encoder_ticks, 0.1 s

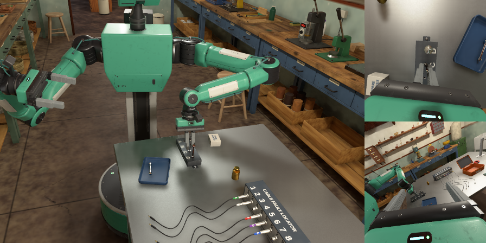R joints 61 28 -13 81 -69 87 -31, 674 -194 381, 7 98 -17, 97 -10 -20, 110. L joints 91 53 -103 128 -113 77 84, 498 218 47, 27 2 -96, 9 -100 0, 10. Torso joints 607. Camera 1544 65 792, -85 9 -51, 9 100 4
2742,2369,1897,2970,1259,3039,1701,110,3086,2654,872,3501,762,2927,2998,10,607

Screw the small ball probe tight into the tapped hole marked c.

2742,2370,1897,2970,1259,3039,1701,110,3064,2596,902,3470,780,3038,3347,10,607
